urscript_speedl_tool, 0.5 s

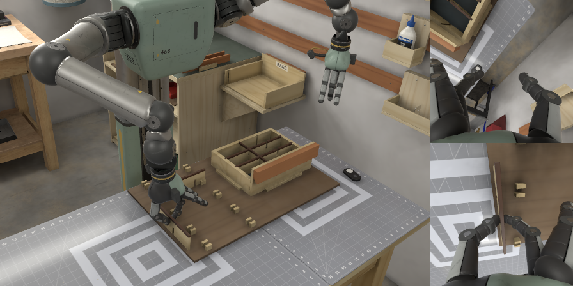R -89 837 932, 8 99 7, 79 -11 61, 0, tips 0 -10 144, 23 99 132, 0 8 146, -23 100 132. L 405 660 1370, 1 100 0, 32 -1 95, 63, tips 0 42 145, 23 -100 131, 0 -39 147, -23 -103 129. Base. Camera 890, 2 54 84, 100 -4 0

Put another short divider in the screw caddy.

speedl(in_tool([0.003, 0.024, -0.079, 0.00, 0.00, 0.00]), a=5) # right
rq_move(255) # right
set_thumb([0.000, 0.005, -0.005]) # right
set_index([0.000, -0.018, 0.012]) # right
set_middle([0.000, -0.004, -0.006]) # right
set_ring([0.000, -0.014, 0.011]) # right
speedl(in_tool([0.000, 0.000, 0.000, 0.00, 0.00, 0.00]), a=5) # left
rq_move(126) # left
set_thumb([0.000, 0.000, 0.000]) # left
set_index([0.000, 0.000, 0.000]) # left
set_middle([0.000, 0.000, 0.000]) # left
set_ring([0.000, 0.000, 0.000]) # left
set_base([0.000, 0.000, 0.000])
